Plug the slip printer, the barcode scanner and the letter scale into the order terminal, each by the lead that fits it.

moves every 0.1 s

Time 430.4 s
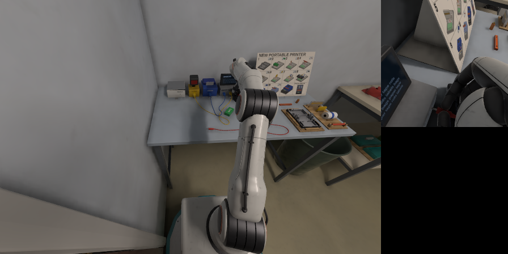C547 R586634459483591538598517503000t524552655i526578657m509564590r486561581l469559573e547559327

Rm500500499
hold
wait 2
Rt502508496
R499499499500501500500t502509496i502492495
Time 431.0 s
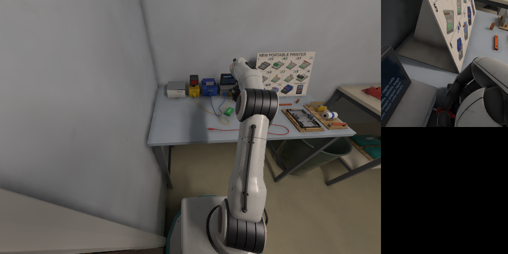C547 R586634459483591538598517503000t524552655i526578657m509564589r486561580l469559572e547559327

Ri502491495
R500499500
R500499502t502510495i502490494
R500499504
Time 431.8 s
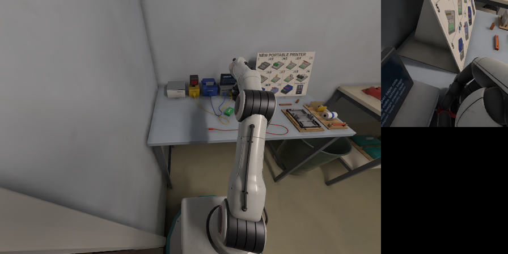C547 R586634461483591538598517502000t523553655i529578658m509564589r486561580l469559572e547561329

Rt505519490i502481488
hold
hold
R500499500i504482488
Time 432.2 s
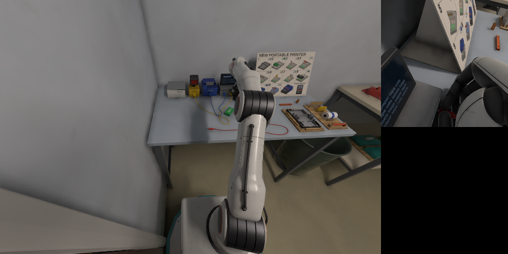C547 R586634461483591538598517502000t522553655i526578658m509564589r486561580l469559572e547562330

Rt505514493i503486491
R500499499t502505498i501495497
R499499498t500499500i500501500
Rt500498500
R500500497t500498500i500502500
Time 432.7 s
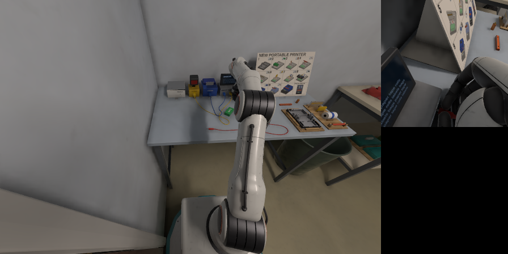C547 R586634461483591539598517502000t522552655i526579658m509564589r486561580l469559572e547561329

R499500491500500498500t500497500i500503500
R498499485500500496500t500494500i499507500m500499502r500499502l500499502
R498499484499500495500t501494500i499506499m500499508r500500505l500500504
R500499488499500496500t502498500m500498510r500499506l500499505
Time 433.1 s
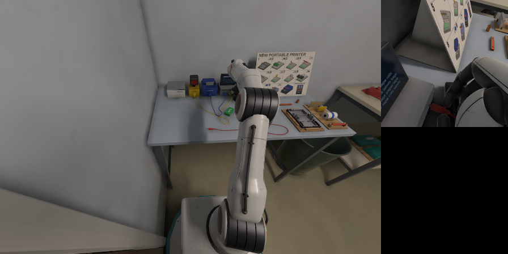C547 R586634457486591539599514502006t522547655i525584657m509563591r486560581l468559574e546557325

R501500493t502502500m499499510r500499504l502497508
R500499497499500499500i500499500m499500507r500496506
R500499499i500499500m500500503r500498507
Rm500500503r500498505l500500503
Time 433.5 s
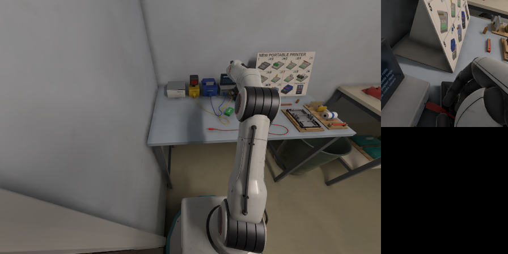C547 R586634455489592537599511502005t524548655i525586657m509561603r486557590l470556582e545556324

Rr500500503
hold
Rt500505500i501495500m500501501l501500501
hold
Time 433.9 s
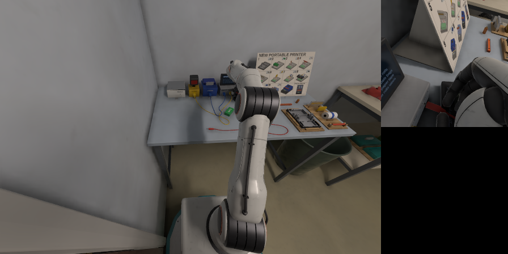C547 R586634455489592537599511502001t524550655i526583657m509562605r486557593l470556585e545556324

Rt500504500i501494500
Rt500503500i500494500
Rt500503500i500494500
Rt500503500i500495500
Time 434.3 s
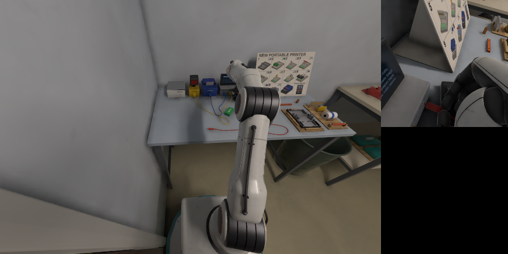C547 R586634455489592537599511502000t524554655i526578658m509562605r486557593l470556585e545556325

Rt500500499i500498499
Rt501507496i502492495m500500498r500500498l500500498
Rt502514492i503486491m500499495r500500496l500500496
Rt503520489i504481487r500500496l501500496
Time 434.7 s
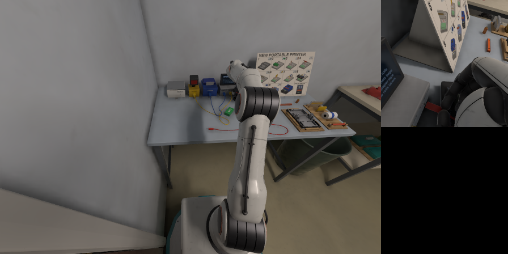C547 R586634455489592537599511502000t524554655i526577658m509562603r486557591l470556583e545556325

Rm500500495r500500496l501501496
Rt502517492i503483490m500500495r500500496l501501496
Rt501512494i502487492m500500496r500501496
Rt501510495i501488493m500500496r500501496l500501497
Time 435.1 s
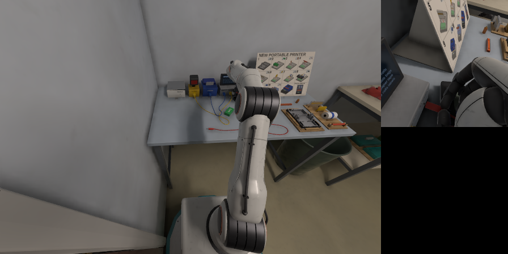C547 R586634455489592537599511502000t524555655i526577658m509561596r486557585l470557577e545556324

R500499501t502513493i501486491m500500496r499501496l500501497
R501499503500499500500t502509495i502489494m500500496r499501496l500501497
R501499506t502512494i502487493m500501496l500501497
R500499507t503514493i503486492r500502498
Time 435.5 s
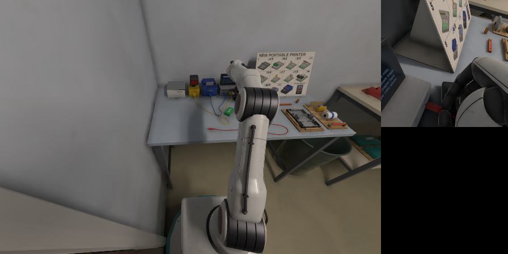C547 R586635456489592537599511503000t522555655i526576657m509562590r486558581l469558573e545557326

R499498508t504516492i503484491m500502498l500501498
R498498509t505517491i504483490r500502499l500501499
R498498508t504519489i503480487r499502499
Rt505520489
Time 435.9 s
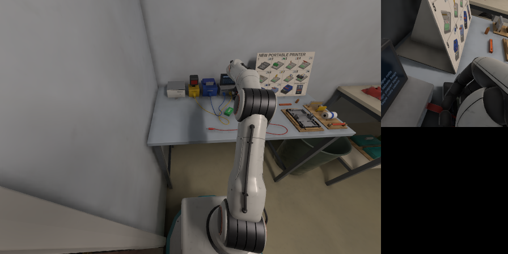C547 R586635457489592536599511502000t521555655i526576657m509564589r486561580l469559572e545559328

hold
hold
R499499501
R500499496
R501500494
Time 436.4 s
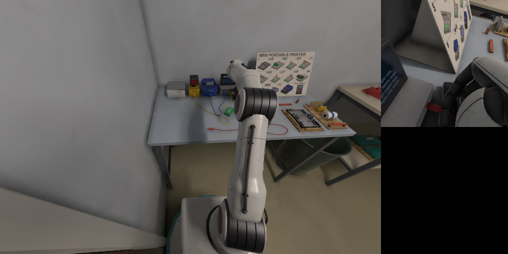C547 R587635457489592537599511503000t522555655i526576657m509564589r485561580l469560572e545557326

R501499494t505519490i504481489
R501499494t504520489i504481488
Rt504521488i504480487
hold
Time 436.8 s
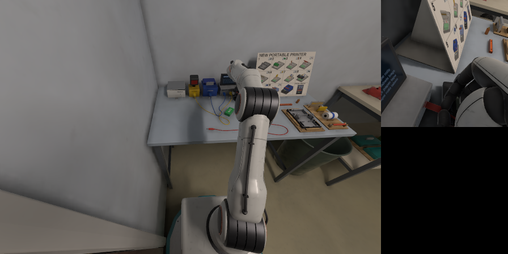C547 R587635455489592537599511503000t524555655i527576657m509564589r485561580l469560572e545557325

hold
R500499498501500500500
R500499499t502515491i502487491m500499503r500499502l501499502
R500499500t501503496i500499496m500499508r500497509l502497507
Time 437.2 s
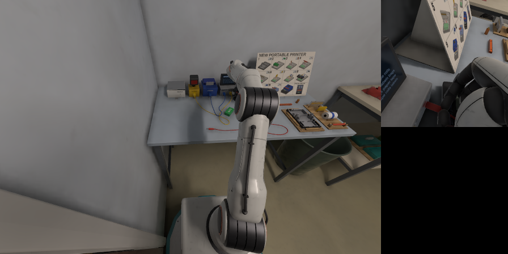C547 R586635456489592537599510504000t524555655i527576657m509563590r485561580l469559573e545557325

Rt501494500i499508499m499499514r500498507l501497510
R501495498t501493500i499510500r500498510l501498508
R501489498t500493501i499509501m500500507r500499507l500499506
R500481496t499497500i499503500m500500503r500499504l500500503
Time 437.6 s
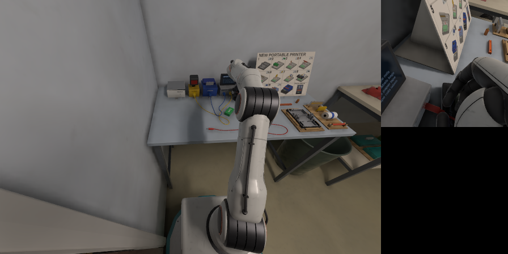C547 R587633456489592537599510503004t525548655i526586656m509562604r486557592l470556584e545556325

R500476494r500500501
R501481495t500501500i500499500l501500500
hold
Ri500499500
